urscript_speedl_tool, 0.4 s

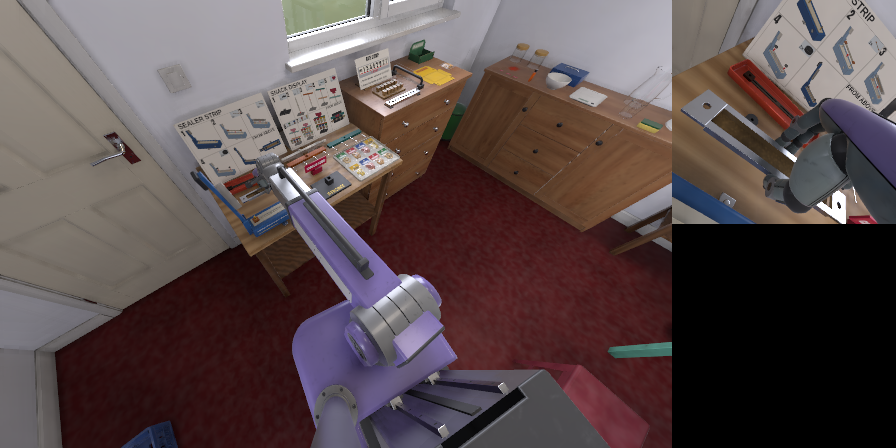R -303 717 653, 1 100 1, -62 -1 78, 31, tips 16 24 122, 23 71 123, 6 71 123, -8 29 65, -17 31 57. Base. Camera 831, 0 84 55, 100 0 0

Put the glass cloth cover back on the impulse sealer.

speedl(in_tool([0.009, -0.134, 0.000, -0.02, 0.00, 0.03]), a=5)
rq_move(210)
set_thumb([0.000, 0.006, -0.002])
set_index([-0.002, -0.003, -0.001])
set_middle([0.000, -0.003, -0.001])
set_ring([0.000, 0.000, 0.000])
set_little([0.000, 0.000, 0.000])
set_base([0.000, 0.000, 0.000])
